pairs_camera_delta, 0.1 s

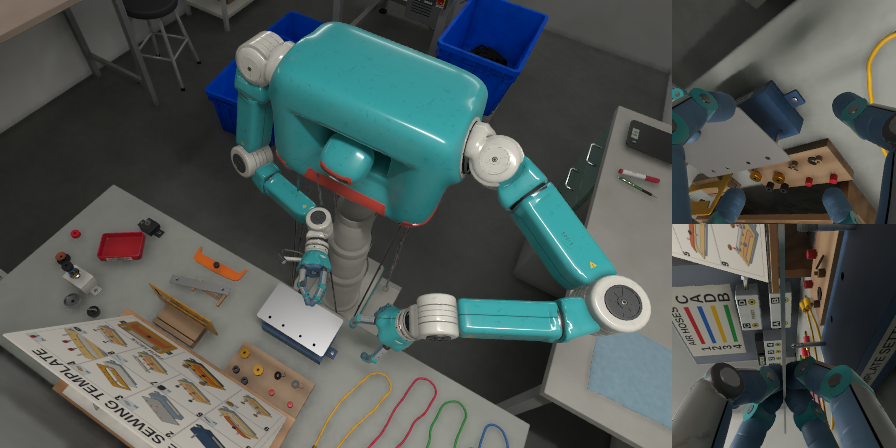R -61 186 978, -9 87 -48, 68 40 61, 0, tips 0 -5 121, 6 0 122, 0 7 122, -6 0 123. L 77 237 875, -45 36 82, 82 52 22, 79, tips 0 46 124, 46 0 123, 0 -46 123, -46 0 123. Base. Camera 1855, 8 -55 -83

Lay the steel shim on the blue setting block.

R: position x=+2 y=+2 z=+2 rotation rx=+0.0 ry=+0.2 rz=-0.7 thumb thumb_x=+0 thumb_y=+27 thumb_z=-24 index index_x=-38 index_y=+0 index_z=-42 middle middle_x=+0 middle_y=-39 middle_z=-43 ring ring_x=+38 ring_y=+0 ring_z=-45 | L: position x=+0 y=+0 z=+0 grip=+1 thumb thumb_x=+0 thumb_y=+0 thumb_z=+0 index index_x=+0 index_y=+0 index_z=+0 middle middle_x=+0 middle_y=+0 middle_z=+0 ring ring_x=+0 ring_y=+0 ring_z=+0
